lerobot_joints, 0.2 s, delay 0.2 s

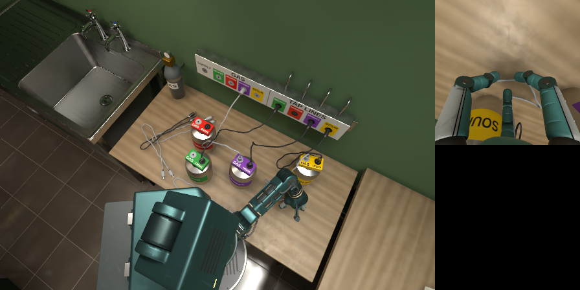R joints -37 14 94 -41 -96 -113, 433 169 95, -1 -5 -100, -77 63 -3, 33, tips 0 -25 153, 20 12 152, -22 13 153. Torso joints 728. Base. Camera 113 -41 1293, 1 41 -91, 100 -8 -2
{"j1.pos": -37.0, "j2.pos": 13.6, "j3.pos": 93.6, "j4.pos": -41.0, "j5.pos": -95.8, "j6.pos": -113.2, "grip.pos": 22, "thumb_x.pos": 0.0, "thumb_y.pos": -25.5, "thumb_z.pos": 152.6, "index_x.pos": 20.2, "index_y.pos": 11.7, "index_z.pos": 152.3, "middle_x.pos": -21.9, "middle_y.pos": 12.6, "middle_z.pos": 152.6, "t1.pos": 728.1, "forward.pos": 0.0, "left.pos": 0.0, "turn_left.pos": 0.0}

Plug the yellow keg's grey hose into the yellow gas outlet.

{"j1.pos": -40.3, "j2.pos": 5.4, "j3.pos": 94.9, "j4.pos": -43.2, "j5.pos": -65.1, "j6.pos": -122.8, "grip.pos": 5, "thumb_x.pos": 0.0, "thumb_y.pos": -17.9, "thumb_z.pos": 151.1, "index_x.pos": 14.1, "index_y.pos": 8.4, "index_z.pos": 150.7, "middle_x.pos": -13.2, "middle_y.pos": 7.5, "middle_z.pos": 150.0, "t1.pos": 728.2, "forward.pos": 0.0, "left.pos": 0.0, "turn_left.pos": 0.0}
